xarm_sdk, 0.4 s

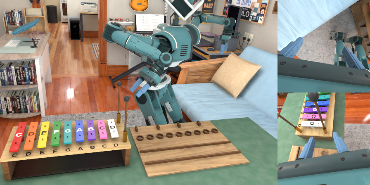R 101 -573 251, -37 -64 -67, -87 50 0, 50. L 283 387 294, 0 0 -100, 0 -100 0, 110. Base. Camera 605 -1454 704, -44 80 -41, 86 51 6
right.set_servo_cartesian([101.2, -573.2, 250.6, 179.8, -47.8, -119.5])
right.set_gripper_position(390)
left.set_servo_cartesian([282.6, 387.0, 293.7, -180.0, 0.0, 0.0])
left.set_gripper_position(850)
base.move(0.0, 0.0, 0.0)

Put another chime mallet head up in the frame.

right.set_servo_cartesian([102.0, -572.5, 251.1, 179.8, -47.7, -119.6])
left.set_servo_cartesian([282.5, 386.7, 294.0, -180.0, 0.0, 0.0])
